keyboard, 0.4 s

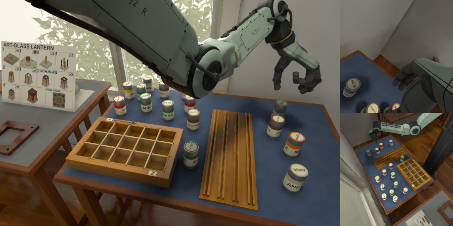R 393 390 633, 0 100 0, 98 0 -20, 58, tips 19 17 149, 31 94 150, 8 95 149, -14 48 79. Base. Camera 622, -2 61 79, 100 3 0

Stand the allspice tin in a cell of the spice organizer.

> f44
